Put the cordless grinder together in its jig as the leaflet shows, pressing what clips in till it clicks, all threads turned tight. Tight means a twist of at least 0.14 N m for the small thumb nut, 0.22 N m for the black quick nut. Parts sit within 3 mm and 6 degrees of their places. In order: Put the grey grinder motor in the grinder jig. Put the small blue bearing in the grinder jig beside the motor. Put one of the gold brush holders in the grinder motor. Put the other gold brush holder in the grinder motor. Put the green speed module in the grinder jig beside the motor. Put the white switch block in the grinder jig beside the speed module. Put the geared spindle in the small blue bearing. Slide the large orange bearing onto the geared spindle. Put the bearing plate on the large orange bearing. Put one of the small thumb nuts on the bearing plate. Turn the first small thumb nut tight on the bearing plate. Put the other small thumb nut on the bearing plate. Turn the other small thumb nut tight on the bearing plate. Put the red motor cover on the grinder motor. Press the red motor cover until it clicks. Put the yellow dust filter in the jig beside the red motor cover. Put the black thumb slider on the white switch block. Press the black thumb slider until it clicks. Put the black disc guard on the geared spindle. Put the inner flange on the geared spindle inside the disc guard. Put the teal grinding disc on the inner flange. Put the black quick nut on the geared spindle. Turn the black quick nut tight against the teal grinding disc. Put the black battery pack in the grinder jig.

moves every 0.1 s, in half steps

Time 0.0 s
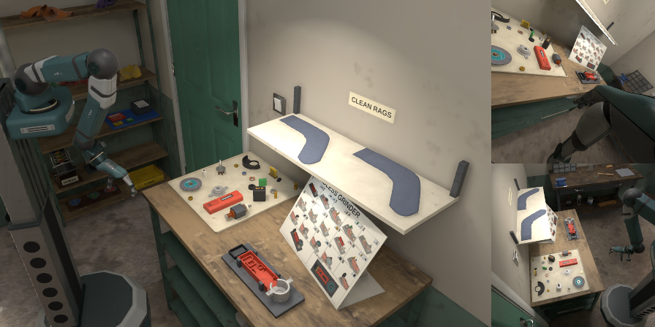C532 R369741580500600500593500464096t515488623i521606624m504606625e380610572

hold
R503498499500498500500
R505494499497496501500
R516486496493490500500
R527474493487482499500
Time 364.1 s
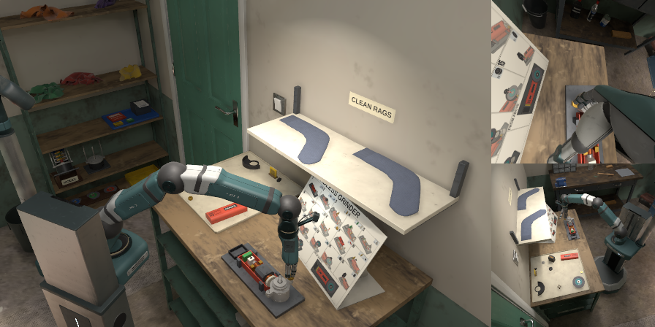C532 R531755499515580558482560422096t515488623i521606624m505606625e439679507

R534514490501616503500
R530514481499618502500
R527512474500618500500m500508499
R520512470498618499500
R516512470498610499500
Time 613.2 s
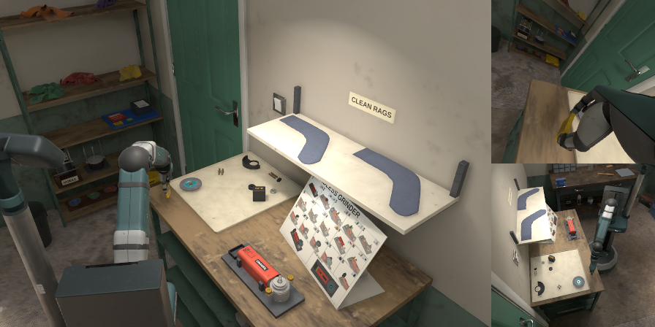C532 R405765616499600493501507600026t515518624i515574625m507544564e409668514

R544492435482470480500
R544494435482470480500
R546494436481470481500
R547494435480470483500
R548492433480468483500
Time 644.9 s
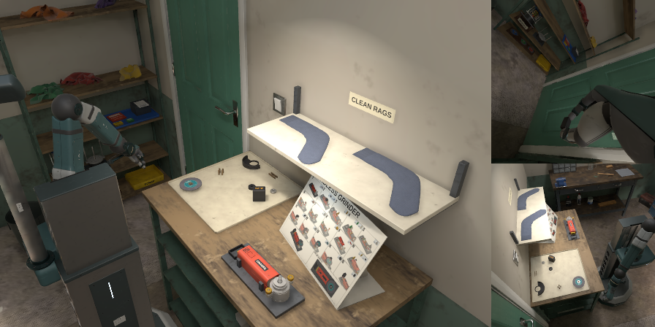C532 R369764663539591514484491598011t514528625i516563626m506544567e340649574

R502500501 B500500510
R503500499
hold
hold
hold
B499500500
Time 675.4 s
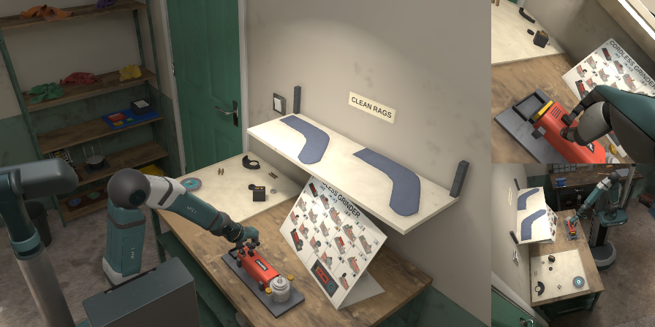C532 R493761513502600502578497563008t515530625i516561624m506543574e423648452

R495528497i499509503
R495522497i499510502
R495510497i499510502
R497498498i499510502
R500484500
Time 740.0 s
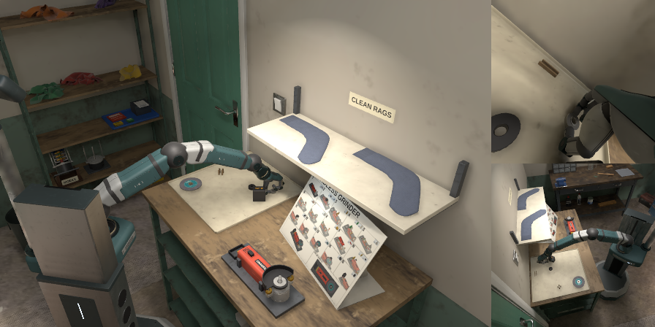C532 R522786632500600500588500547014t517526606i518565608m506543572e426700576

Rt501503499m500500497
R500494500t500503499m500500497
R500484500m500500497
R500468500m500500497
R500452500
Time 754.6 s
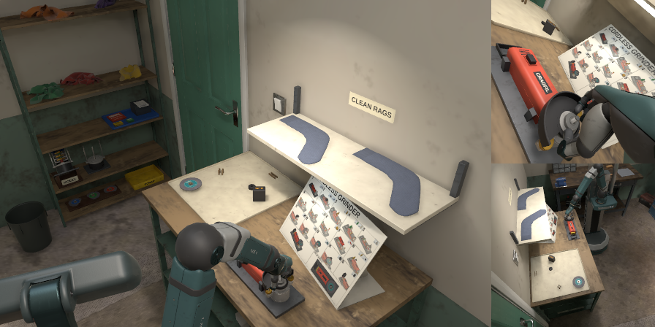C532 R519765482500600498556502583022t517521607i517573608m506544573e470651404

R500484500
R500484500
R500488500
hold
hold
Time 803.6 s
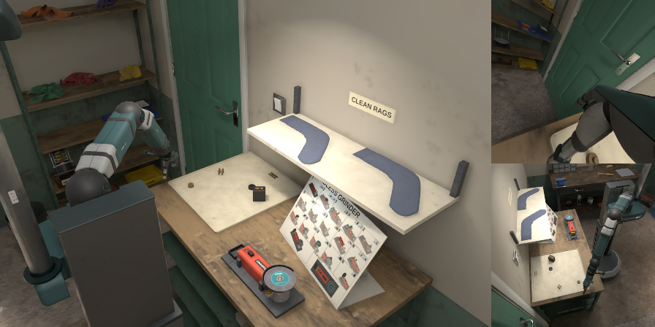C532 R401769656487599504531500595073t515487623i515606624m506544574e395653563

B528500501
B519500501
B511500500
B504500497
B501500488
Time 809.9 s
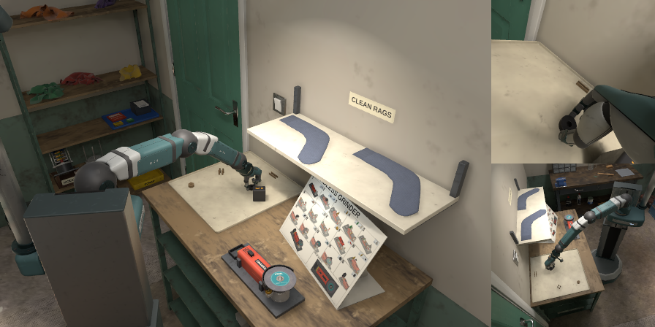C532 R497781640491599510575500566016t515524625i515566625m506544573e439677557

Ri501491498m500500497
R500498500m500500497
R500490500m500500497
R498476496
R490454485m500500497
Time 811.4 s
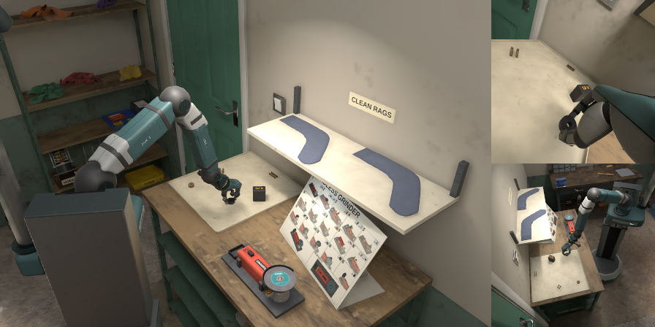C532 R475768595492599513581499559016t515524625i515566626m506545562e438634548

R527486390497520501500
R540486391497522501500
R548486394499524502500
R551486393499526502500
R551486393500526500500
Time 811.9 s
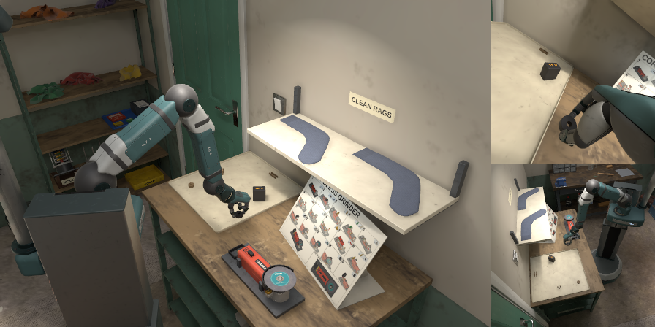C532 R485764568494599513591500541016t515524625i515566626m506545562e446628535

R552486391498526499500
R552484391498526499500
R552486391499526502500
R552486391500528500500
R551484393500526500500
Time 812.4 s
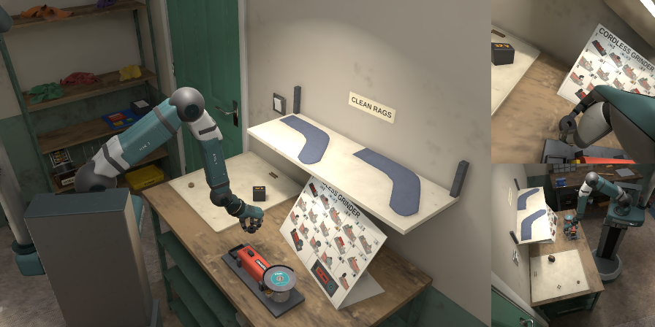C532 R497761544497599514598500521016t515524625i515566626m506545562e453624519

R550484390498526499500
R550484390498526499500
R550484390500526500500
R552484391500526500500
R547484395500524500500
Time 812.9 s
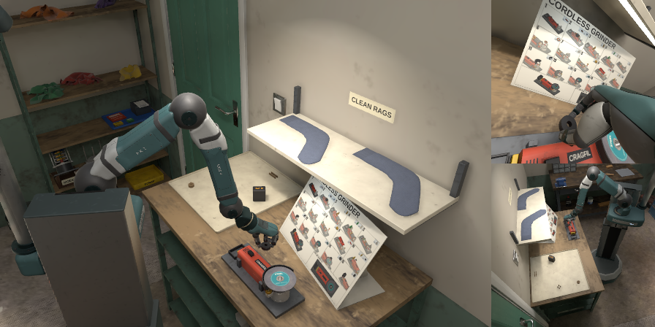C532 R509757517500599515600500498016t515524625i515566626m506545562e456621502

R542480408500520500500
R531476430498514499500
R518478459498508499500
R506484483
hold
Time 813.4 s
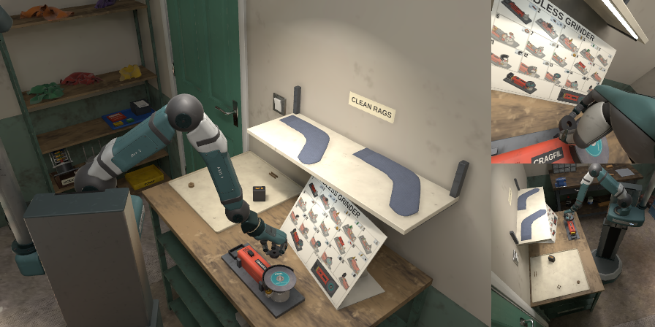C532 R516752503502599514599500486016t515524625i515566626m506545562e455618494

hold
hold
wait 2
B500500507
B500500521
B500500538
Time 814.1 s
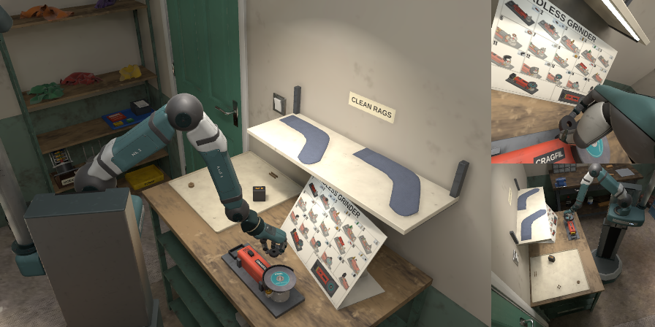C532 R515752505502599514599500489016t515524625i515566626m506545562e454618495

B500500553
R499500502 B500500565
B500500573
B500500575
B500500573
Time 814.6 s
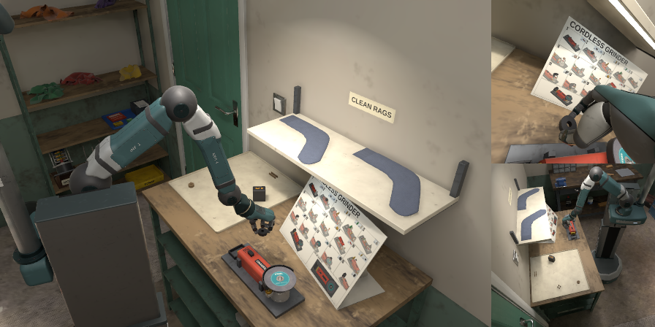C532 R505752533499599514599500511016t515524625i515566626m506545562e448618510

B500500568
B500500558
B500500545
R500498500 B500500529
B499500513
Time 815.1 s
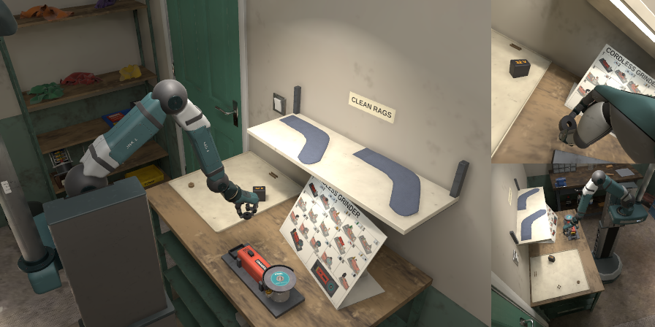C532 R492752554496599514595500530016t515524625i515566626m506545562e440618520

R501498498 B495500503
B490500499
B490500499
R501500498 B494500496
B499500487
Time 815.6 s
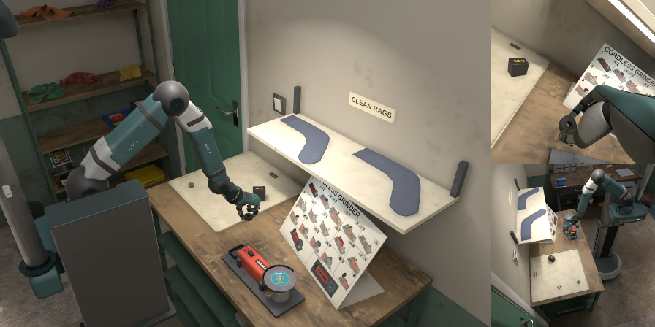C532 R494752551496599514595500530016t515524625i515566626m506545562e442618518

B501500471
B501500454
R502500497 B500500440
B500500432
R501498498 B500500426
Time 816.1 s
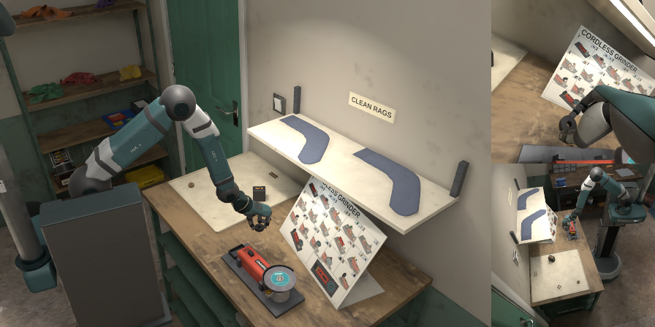C532 R505752533498599514599500514016t515524625i515566626m506545562e449618508

R500498500 B500500425
B500500427
B500500435
B500500446
B500500460
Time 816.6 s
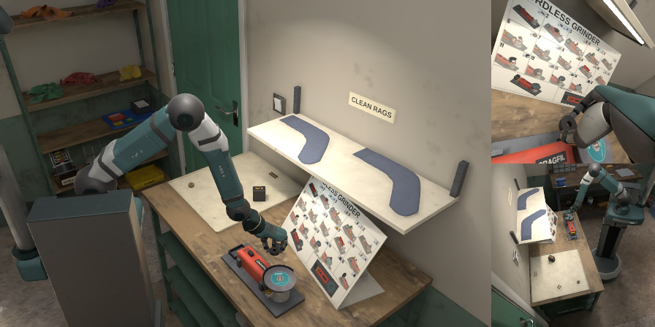C532 R516752506501599514600500491016t515524625i515566626m506545562e455618493

R500500500 B500500476
R499500502
hold
hold
hold
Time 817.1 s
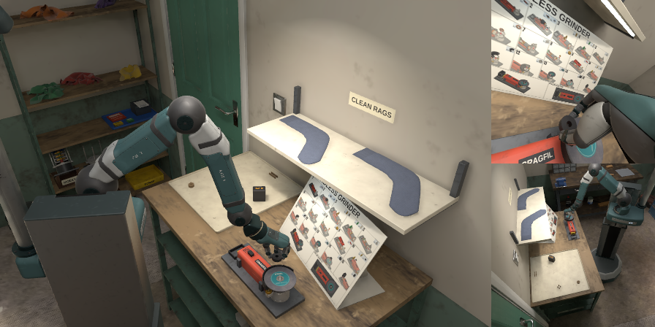C532 R518752498502599514599500486016t515524625i515566626m506545562e456618490

hold
R500498496
R500496488500502500500
R503492469500508500500
R505488449500512500500
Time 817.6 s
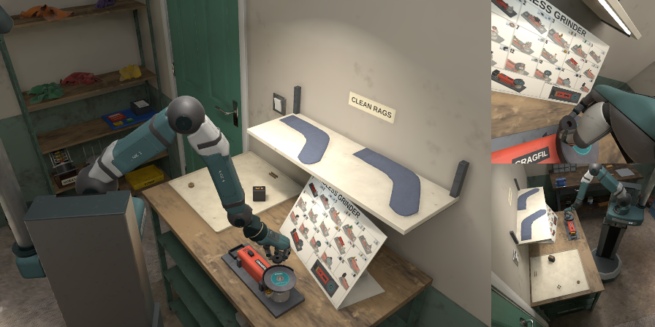C532 R518751496502599514599500483016t515524625i515566626m506545562e456618489

R506488436501516498500
R506496433501516498500
R505512449500512500500
R504524470500508500500
R501522487
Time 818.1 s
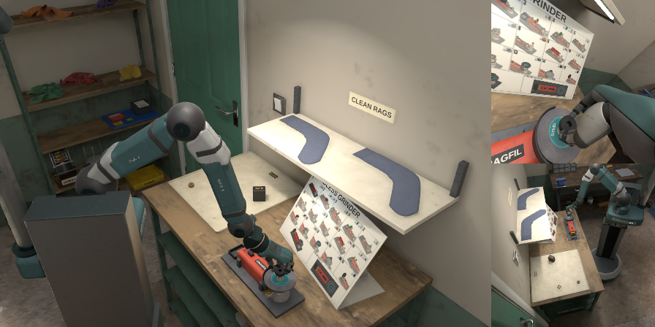C532 R519753483505599515596499472016t515524625i515566626m506545562e457619482

R499514495
Rt499510498
hold
R500500500
hold
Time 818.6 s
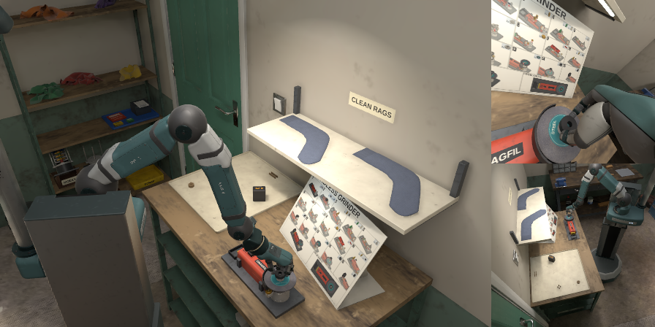C532 R519754482505599514596499472016t513524625i515566626m506545562e458620482

R500500500
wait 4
Rt502510498
hold
R500500500499500502500
hold
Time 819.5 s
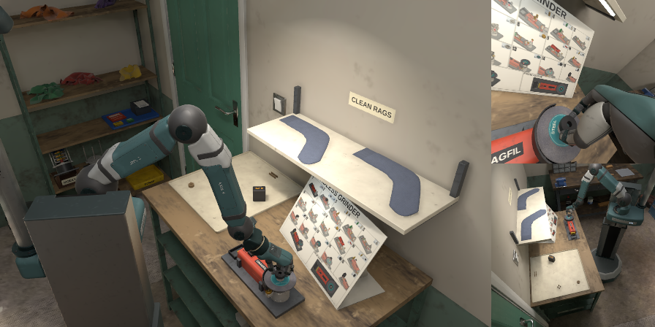C532 R519754482504599514596500472016t514524625i515566626m506545562e458621482

R502500501501500503500
R502500501501500503500
R502502501
R499504502
R499506502
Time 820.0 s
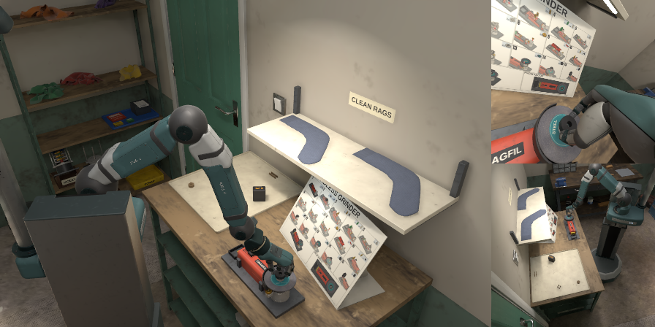C532 R519755482503599514596501472016t514524625i515566626m506545562e458621482

R498508499
R500506500
hold
R500500500
hold
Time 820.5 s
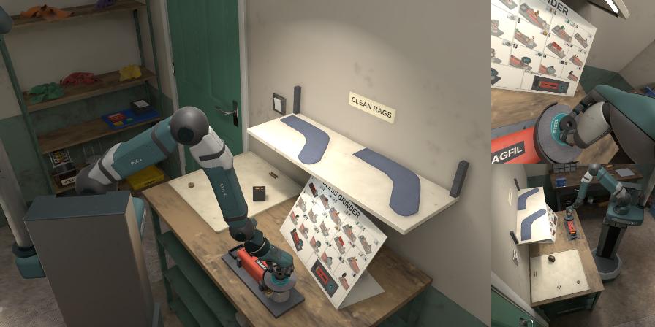C532 R519756482503599514596501472016t514524625i515566626m506545562e459622482

hold
R500502500
R500504500
R500506500
R500506500t501507499i501493499
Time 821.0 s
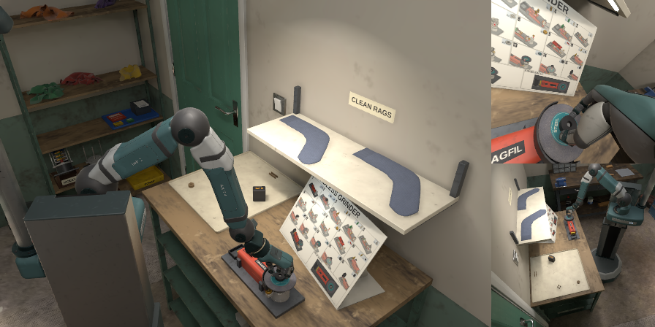C532 R519757482503599514596501472016t514524625i515566626m506545562e459622482

Rt500502500i500498500
Rt500499500i500501500
Rt500497500i500503500
Rt500495500i500505500
Rt501494499i500508499m500499505
Rt501497500i500506500m500499506
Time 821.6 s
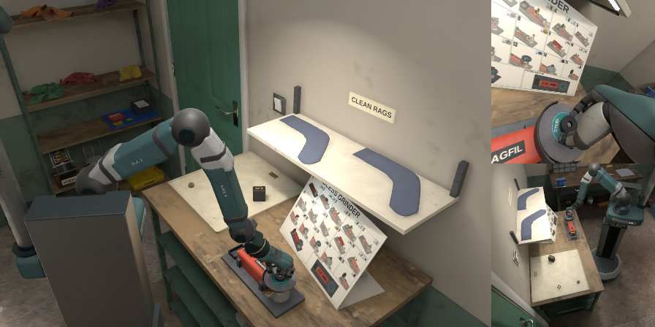C532 R519758482503599514596501472024t514519625i515572626m506545563e459623482

Rt501500500i500503500m500501507
Rm500500506
R500496500m500500505
R500492500m500499504
R500488500m500500502
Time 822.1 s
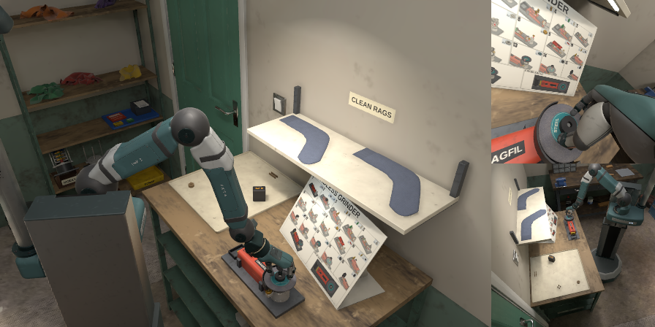C532 R519757482503599514596501472025t515519625i515575626m506544573e459622482

R500484500
R500486500m500500501
R500490500
R500494500
hold
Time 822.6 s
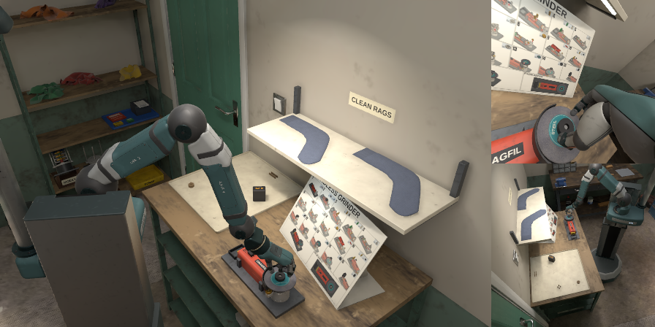C532 R519754482503599514596501472025t515519625i515575626m506543574e457620482

hold
hold
R500498500
R500496500
R500494500
R500494500
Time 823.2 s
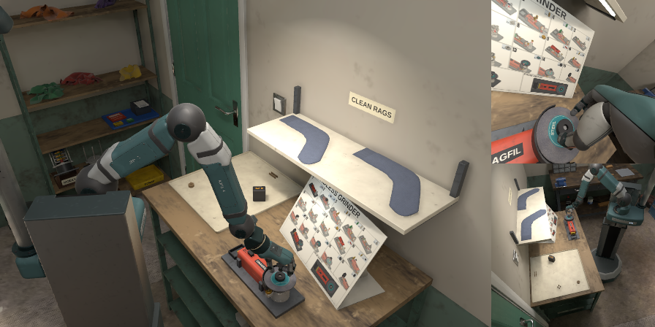C532 R519753482503599514596501472025t515519625i515575626m506543574e457619482

hold
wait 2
Rt500499500i500501500m500500501
Rt500493501i501509501m499501509
Rt500482501i501520501m498514535
Rt500474499i504525499m498537547
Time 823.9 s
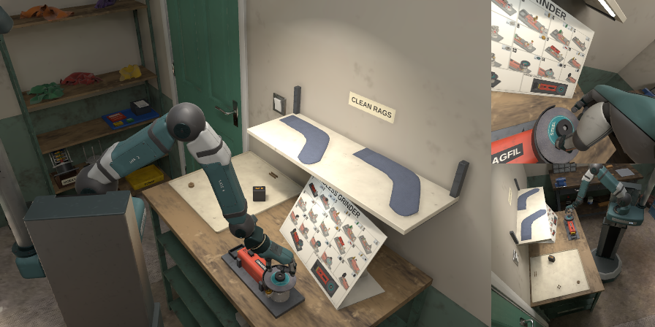C532 R519753482503599514596501472037t515512626i515585627m505544587e457619482

Rt500476497i504519498m499558539
Ri505512497m500544518
Rm500527502
Rm500512499
hold
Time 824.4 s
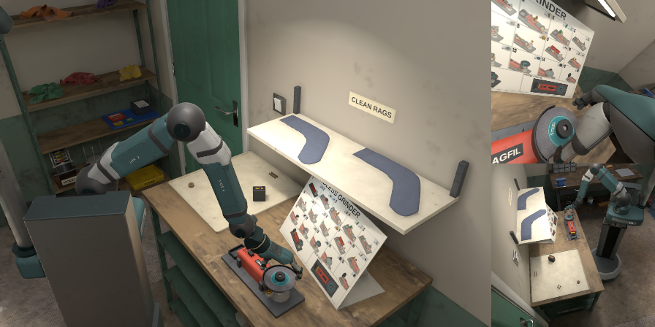C532 R519753482503599514596501472096t515489623i521602625m504604625e457619482

Rm500504500
hold
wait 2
R500498500496494502500
R502496501490486505500
R508492502478466510500
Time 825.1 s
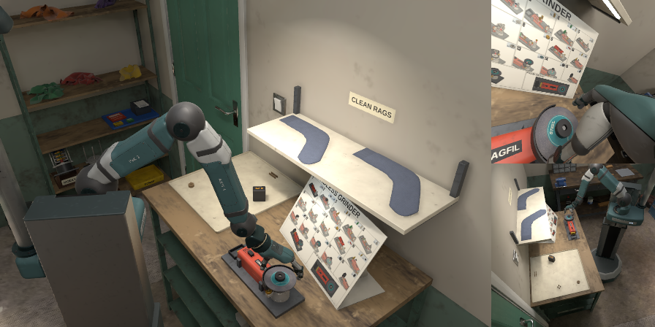C532 R519752482500600510598503479096t515488623i521602625m504606625e456619482

R510488503466444514500
R511486505456428518500
R510484506454420521500
R510484506455416520500
R511486505457412521500
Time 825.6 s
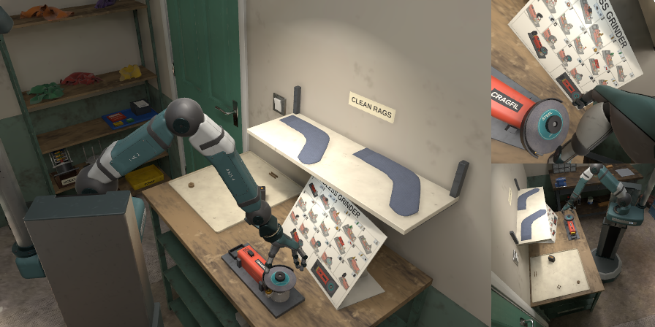C532 R522749482491594468589522540096t515488623i521602625m504606625e456617485

R510488503460412520500
R506488501463410519500
R504486500465410519500
R504486500467408520500
R505486499470408519500
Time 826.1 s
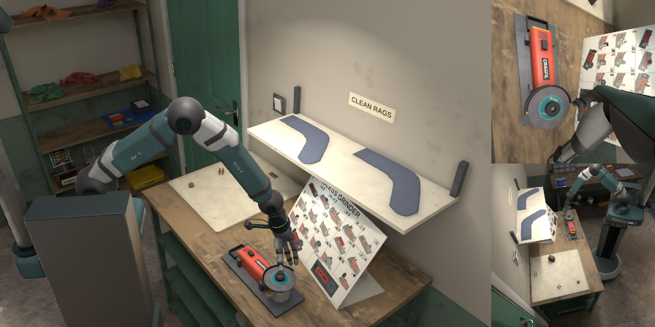C532 R524745481511581442539550577096t515488623i521602625m504606625e456618488

R505486496474408519500
R504484493477406519500
R504484493479406520500
R505482491483406520500
R506484490486404519500
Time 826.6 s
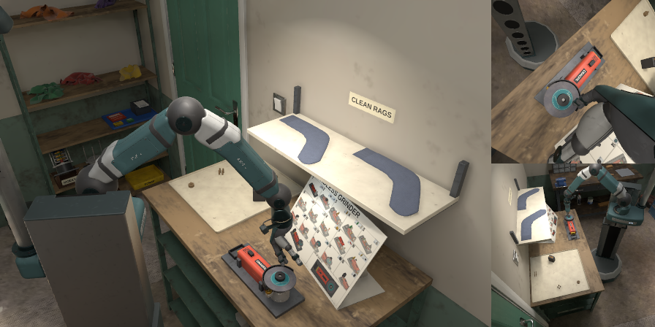C532 R527741480547574453458566563096t515488623i521602625m504606625e456618488

R508484486490404520500
R508490486493412519500
R508508491498432515500
R505526496499456509500
R503530499500478504500
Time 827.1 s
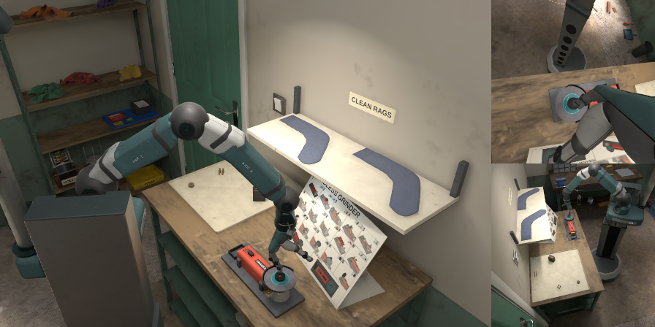C532 R529742479557580483423560523096t515488623i521602625m504606625e458621486

R501522498
hold
hold
R500500500
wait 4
R499502502
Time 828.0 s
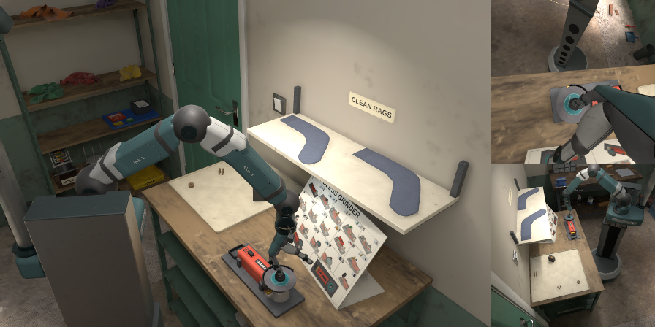C532 R529744479558580483423560522096t515488623i521602625m504606625e459623486

R499508502
R497516501
R497516501
R498512499500508500500
R495510490500546500500m500503500
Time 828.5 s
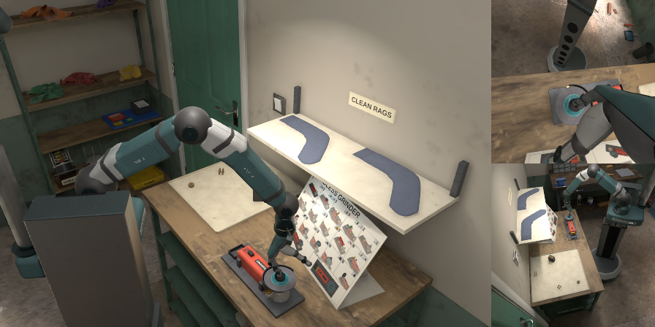C532 R528747479556580480424560526096t515488623i521602625m504603625e460624486

R487510478500590500500
R481508474498616499500m500505500
R477508477499622497500m500506500
R473508483499622497500m501507500
R470508489498622499500m501508500
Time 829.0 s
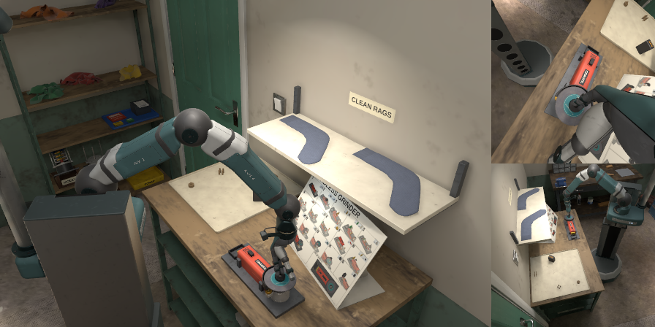C532 R521747473514580442480560577096t515488623i521602625m504603625e461625485

R468508495500620500500t500499500
R467510501500622500500m501508500
R466510510500620500500m501508500
R469510516499620502500m501509500
R475510522501618503500
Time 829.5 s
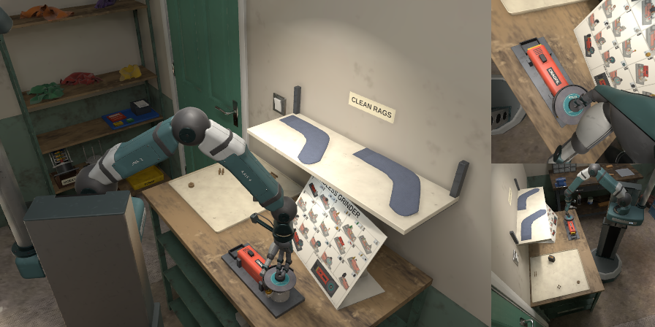C532 R512747475462580454552560561096t515487623i521602625m504604625e459623483

R477510526501618503500m501510500
R482510529501618503500
R490510532501618505500m501511499
R496512533501616505500m501512498
R504512533501616505500
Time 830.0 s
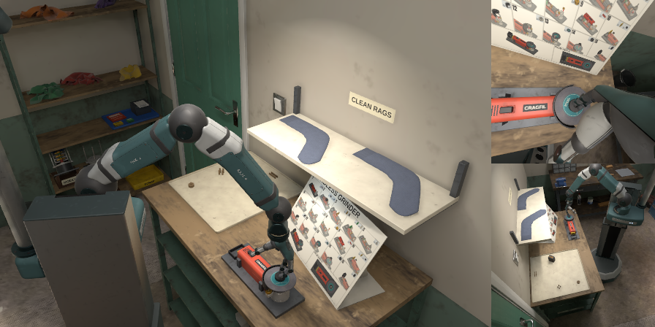C532 R509747484442581509580559488096t515487623i521602625m504604626e458621483

R509512531501616505500
R514512527501616505500m502513497
R520512524501614505500
R524512519501614505500m502513497
R528512512501614503500
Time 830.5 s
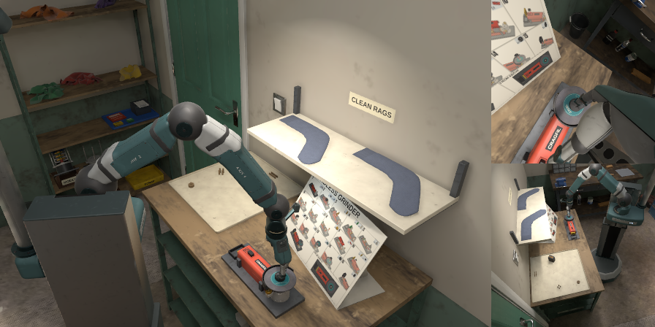C532 R516746492482580557525560424096t515487623i521602625m504606625e458620485

R531514507501614503500m502513498
R531514500501616503500
R529514494499616502500
R528514489500616500500
R525514482500616500500
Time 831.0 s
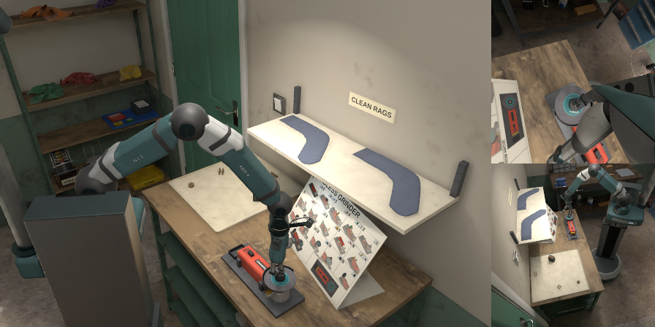C532 R526746490538580546449560438096t515487623i521602625m505606625e459621487

R520514475498618499500
R516512474498612499500
R510512483499572497500m500514498
R504512493499530497500
hold
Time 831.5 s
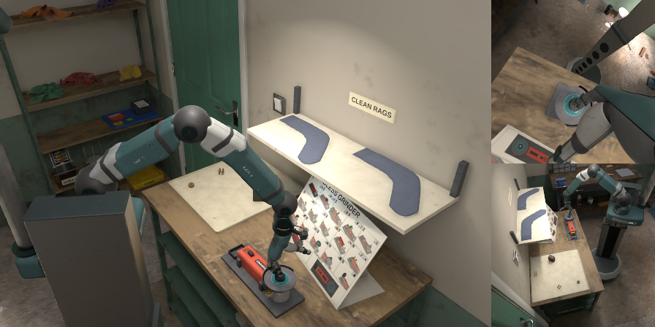C532 R529747484557581515422559480096t515487623i521603625m505606626e460623487

Rm500514497
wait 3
Rm500515497
R502510501
R502502501
R498494503500486496500
R492494514500446496500
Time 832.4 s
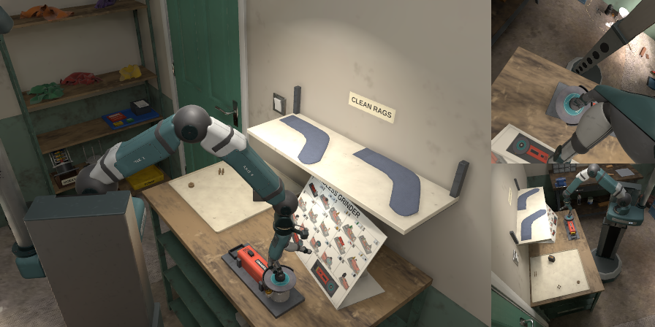C532 R529746485557581516422559478096t515487623i521603625m504611625e459623487

R485498524501406498500m500510497
R481500528500386500500m500505498
R478502524500382500500m500501499
R473502517501382498500m500498500
R471502513501384498500m500496500
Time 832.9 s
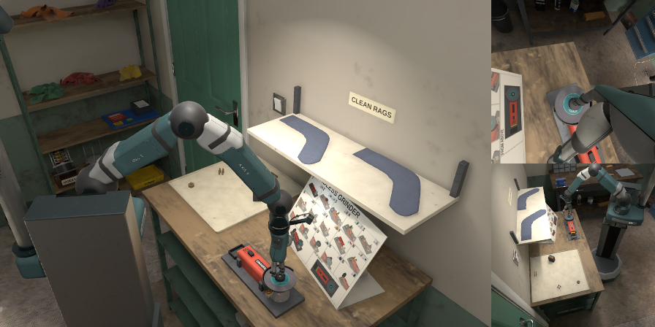C532 R523745492521580556471560426096t515487623i521603625m504616623e458620486

R468502506501386498500m500495501
R469500500500386500500m500494501
R469500493500386500500m500494502
R471500487500386500500m500495501
R474500482500386500500
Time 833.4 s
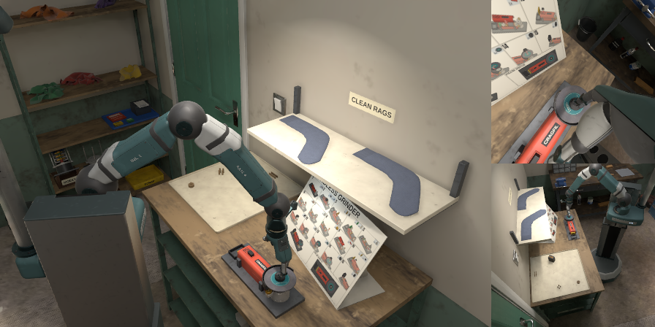C532 R513745491464580549547560435096t515487623i521603625m504608625e457619485

R479500478500386500500
R483500473500386500500
R487500471500384500500
R495500469500384500500
R501500468500384500500
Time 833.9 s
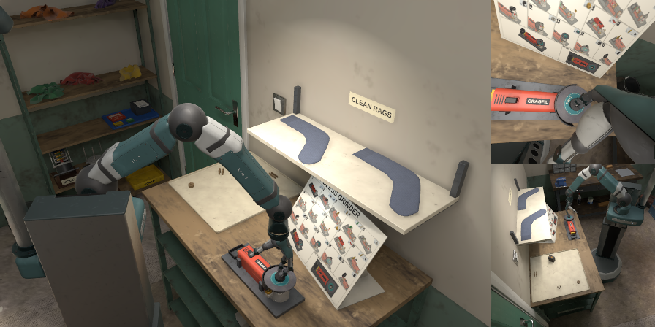C532 R508745483440580496580560505096t515487623i521603625m504607625e458620483

R507500469500384500500
R513500471500384500500
R520500475500382500500
R524500480499382502500
R528500484500382500500
